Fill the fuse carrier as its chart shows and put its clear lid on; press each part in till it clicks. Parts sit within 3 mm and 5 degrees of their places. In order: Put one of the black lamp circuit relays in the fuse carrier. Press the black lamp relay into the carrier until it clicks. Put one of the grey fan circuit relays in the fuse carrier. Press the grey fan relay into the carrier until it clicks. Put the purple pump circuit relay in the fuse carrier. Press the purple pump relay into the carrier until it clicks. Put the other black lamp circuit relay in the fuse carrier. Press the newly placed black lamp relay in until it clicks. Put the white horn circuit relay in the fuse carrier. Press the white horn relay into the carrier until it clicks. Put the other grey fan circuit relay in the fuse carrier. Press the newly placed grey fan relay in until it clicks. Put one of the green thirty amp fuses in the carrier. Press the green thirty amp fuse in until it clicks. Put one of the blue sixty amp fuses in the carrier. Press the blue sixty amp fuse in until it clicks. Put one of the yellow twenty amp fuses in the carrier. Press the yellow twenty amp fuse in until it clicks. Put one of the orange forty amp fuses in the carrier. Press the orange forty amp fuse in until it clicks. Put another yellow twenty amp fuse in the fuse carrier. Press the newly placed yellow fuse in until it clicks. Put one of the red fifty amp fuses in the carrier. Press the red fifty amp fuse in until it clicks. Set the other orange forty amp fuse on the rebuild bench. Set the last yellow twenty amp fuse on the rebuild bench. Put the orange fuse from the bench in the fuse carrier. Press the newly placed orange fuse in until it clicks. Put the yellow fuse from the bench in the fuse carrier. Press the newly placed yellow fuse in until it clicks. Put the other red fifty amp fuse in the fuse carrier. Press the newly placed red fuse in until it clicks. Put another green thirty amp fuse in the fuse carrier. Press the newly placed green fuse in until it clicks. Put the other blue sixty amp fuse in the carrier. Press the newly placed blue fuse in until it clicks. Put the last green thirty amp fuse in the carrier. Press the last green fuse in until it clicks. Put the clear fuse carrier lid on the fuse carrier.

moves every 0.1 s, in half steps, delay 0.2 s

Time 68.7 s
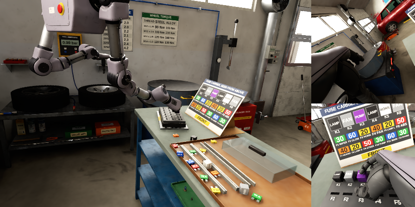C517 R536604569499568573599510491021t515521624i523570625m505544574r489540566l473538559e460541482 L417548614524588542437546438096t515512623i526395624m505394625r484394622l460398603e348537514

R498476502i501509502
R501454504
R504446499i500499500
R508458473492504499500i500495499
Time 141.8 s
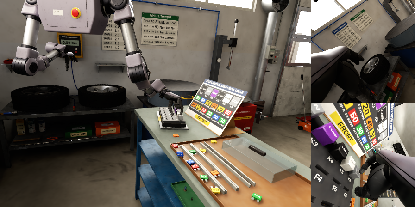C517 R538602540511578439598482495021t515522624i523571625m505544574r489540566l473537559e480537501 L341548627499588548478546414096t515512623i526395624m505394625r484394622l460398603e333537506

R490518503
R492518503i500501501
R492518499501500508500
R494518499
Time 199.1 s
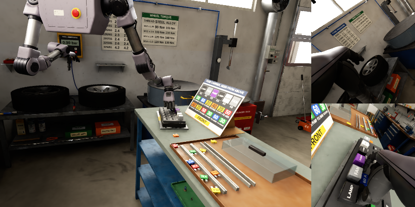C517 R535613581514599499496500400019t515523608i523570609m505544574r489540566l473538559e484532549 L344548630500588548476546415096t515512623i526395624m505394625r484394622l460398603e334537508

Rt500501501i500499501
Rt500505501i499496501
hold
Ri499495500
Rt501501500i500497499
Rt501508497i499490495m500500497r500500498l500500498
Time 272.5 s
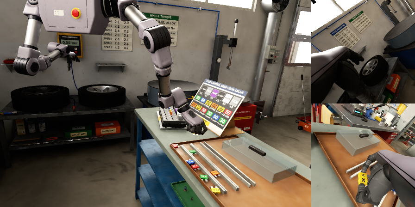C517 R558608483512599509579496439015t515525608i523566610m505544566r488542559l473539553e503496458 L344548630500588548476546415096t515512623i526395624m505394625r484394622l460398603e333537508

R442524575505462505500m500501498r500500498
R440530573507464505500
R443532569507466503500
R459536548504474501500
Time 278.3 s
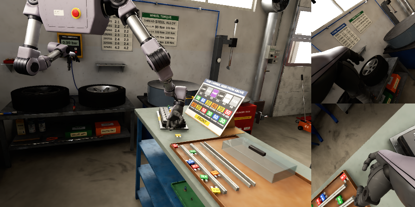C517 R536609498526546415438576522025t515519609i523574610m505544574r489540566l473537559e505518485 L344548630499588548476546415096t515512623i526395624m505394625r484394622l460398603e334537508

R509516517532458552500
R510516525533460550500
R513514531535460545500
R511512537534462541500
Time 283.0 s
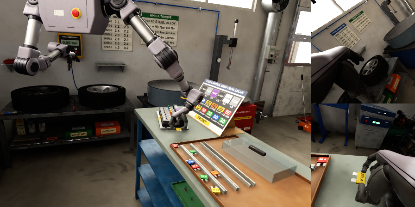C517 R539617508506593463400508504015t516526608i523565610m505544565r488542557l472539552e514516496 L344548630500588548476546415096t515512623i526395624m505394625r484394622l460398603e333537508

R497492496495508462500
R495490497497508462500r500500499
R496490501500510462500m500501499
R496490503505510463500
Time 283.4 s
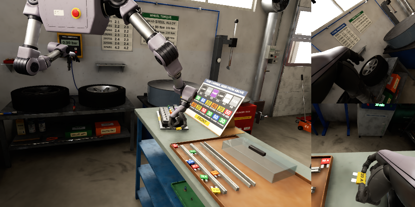C517 R539615507526587458405532507014t515526608i522565610m505544563r488543557l472540551e514511486 L344548630500588548476546415096t515512623i526395624m505394625r484394622l460398603e333537509

R497488507509512464500
R495488509513514464500
R495486509515514465500t502511496i499490495
R496486511517514467500t502513496i499488494
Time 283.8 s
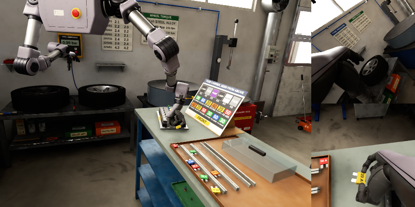C517 R539612508544579458418554516014t515526608i522564610m505545563r488543556l472540551e513505477 L344548630500588548476546415096t515512623i526395624m505394625r484394622l460398603e333537508

R496486513518514469500t502512496i499489494l500500499
R496484513520516471500t502513496i499488494
R494484515522516473500t503515495i499486493
R496482515524514472500t503517493i499484491
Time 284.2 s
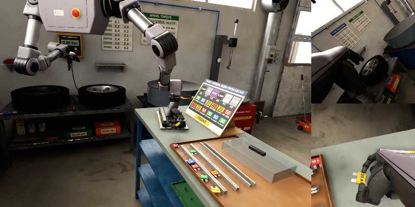C517 R539609510557572462435569532014t515526608i522565610m505545563r488543556l472540551e511501470 L344548630500588548476546415096t515512623i526395624m505394625r484394622l460398603e333537508

R496482517527514474500t503519492i499482490
R494480517527516474500t503521491i498481489
R497480519527516476500
R495480521527514478500
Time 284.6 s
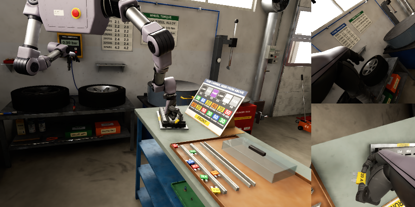C517 R538605514566567467452572551014t515526608i522565610m505545563r488543556l472540550e507499464 L344548630500588548476546415096t515512623i526395624m505394625r484394622l460398603e333537509

R495480521529514478500t503520491
R495480523531514479500
R494480525529514480500
R496482527531512479500
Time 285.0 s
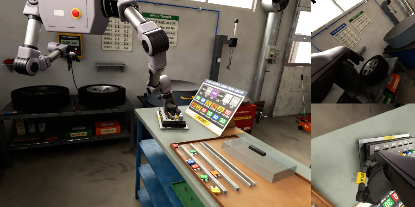C517 R538600518573562472470566569014t515526608i522565610m505545563r488543556l472540550e501499459 L344548630500588548476546415096t515512623i526395624m505394625r484394622l460398603e333537508

R494484529532512481500
R494486529532512483500
R494486531532512483500t503518493i498482490
R492490531534510483500t503515494i499485492r500500499
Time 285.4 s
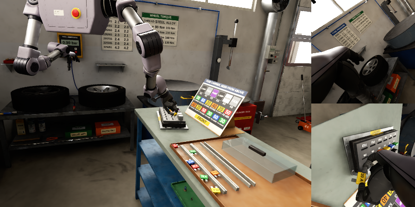C517 R537597524579558478485553584014t515526608i522565610m505545563r488543556l472540550e495501457 L344548630500588548476546415096t515512623i526395624m505394625r484394622l460398603e333537508

R493492533534508483500t503517493i499483490
R495496533534508485500t503519492i498481489
R495496533534506487500i499482490
R494498531534504487500t503513495i499486493m500500499r500501500
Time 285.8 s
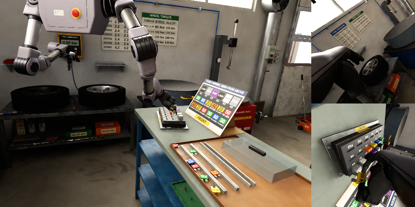C517 R535594531584553485497533594014t515526608i522565610m505545563r488543555l472540550e490505457 L344548630499588548476546415096t515512623i526395624m505394625r484394622l460398603e334537508

R494500531534502487500t502509497i499490495
R494502531534502487500t502510497i499489495
R497504533535500489500
R498506531535498491500t502513495i499487493m500500501
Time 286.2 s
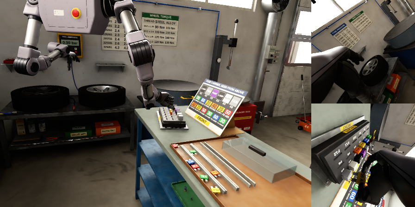C517 R534594538588547494502509600014t516526608i522565610m505545562r488544555l472540550e487510459 L344548630499588548476546415096t515512623i526395624m505394625r484394622l460398603e334537508

R500508528533496491500t502515494i499486492r500499500
R500510528533496491500t503517493i499484491
R500512528533496493500t502516494i499485492
R500514526529496494500i499484491
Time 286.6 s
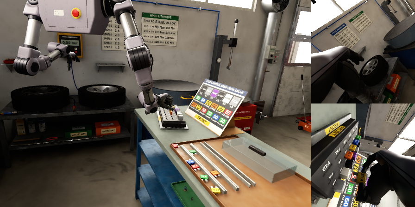C517 R534595544591540506500485599014t516526608i522565610m505545563r488543555l472540550e485516464 L344548630499588548476546415096t515512623i526395624m505394625r484394622l460398603e334537508

R501518518522496497500t503518493i499482490
R501528508t503520491i498481488
R500532502
R500530500500500500500t503516494i499484491
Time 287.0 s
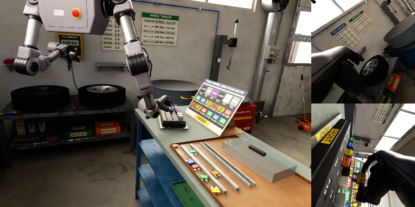C517 R534598549592535516496466594014t516526609i522564610m505545563r488543555l472540550e483523471 L344548630499588548476546415096t515512623i526395624m505394625r484394622l460398603e334537508

R500520500t502511496i499489494m500500499r500501500
Rt502509497i499490495
R500502500
hold
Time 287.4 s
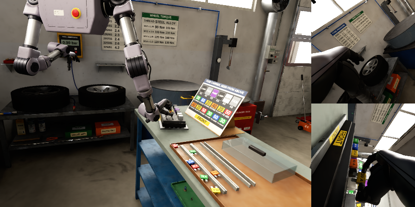C517 R534603549592535516496466594014t516526608i522565610m505545562r488543555l472540550e482526475 L344548630499588548476546415096t515512623i526395624m505394625r484394622l460398603e334537508

hold
R500506500
R500512500
R500514500
R500512500
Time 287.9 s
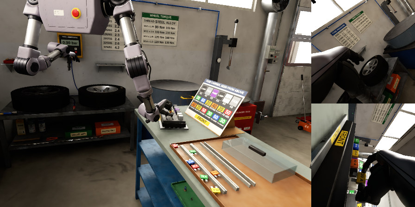C517 R534604549592535516496466594014t516526609i522564610m505545562r488544555l472540550e481526476 L344548630500588548476546415096t515512623i526395624m505394625r484394622l460398603e333537508

R500512500
R498512500
R498512498
R498512498
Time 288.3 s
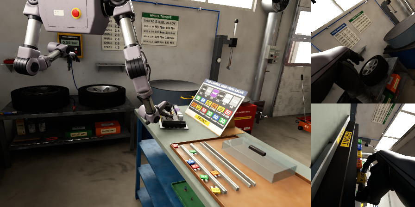C517 R534607549592535516496466594014t516526608i522564610m505545562r488544555l472540550e481528478 L344548630500588548476546415096t515512623i526395624m505394625r484394622l460398603e334537508

R500508498t502512496i499488494m500500501r500499500
R500506500t502514495i499487493
R500504500t502516494i499485493
Rt502518493i499483492
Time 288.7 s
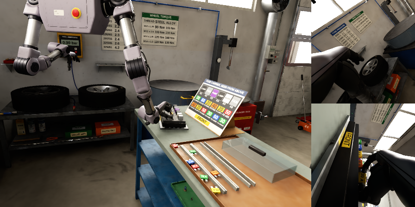C517 R534607549592535517496465594014t516526608i522564609m505545562r488543555l472540550e481529479 L344548630500588548476546415096t515512623i526395624m505394625r484394622l460398603e334537508

Rt502519492i498482490
Rt503520491i499481489
Rt502516494i499485492
Rt501505498i500495498
Rt500499500i500501500
hold
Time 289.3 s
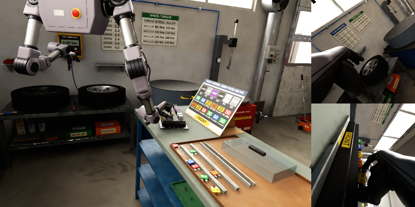C517 R534607549592535517496465594014t515526608i522564610m505545563r488543555l472540550e481528478 L344548630500588548476546415096t515512623i526395624m505394625r484394622l460398603e333537508

Rt500499500i500501500
Rt500499500i500501500
Rt500496500i500504500
Rt500493501i501509500m500499503r500499503l500499503
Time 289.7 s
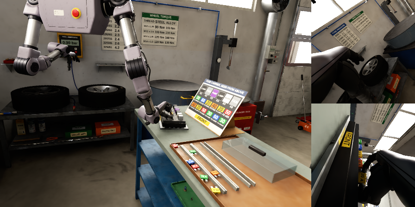C517 R534607549592535516496465594016t515525608i523565609m505545563r488543555l472540550e481528478 L344548630500588548476546415096t515512623i526395624m505394625r484394622l460398603e333537508

Rt500493501i501510501m500498507r500499505l500499504
Rt500498500i501510502m500498507r500499505l500499505
R501500504t501502499i501508502m500499507r500499506l500499505
R501492504i501507502m500500505r500499505l500499504
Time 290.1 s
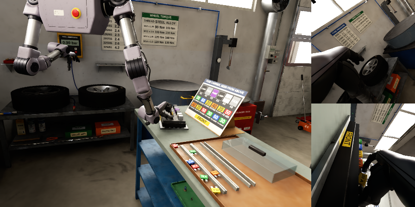C517 R534607549592535516496466594024t515518609i523569608m505544566r488542558l472539553e481528478 L344548630500588548476546415096t515512623i526395624m505394625r484394622l460398603e333537508

R503482504r500499505l500499503
R503476504i500504502l500499502
R502478498i500497500m500500501
R504488483i500495499
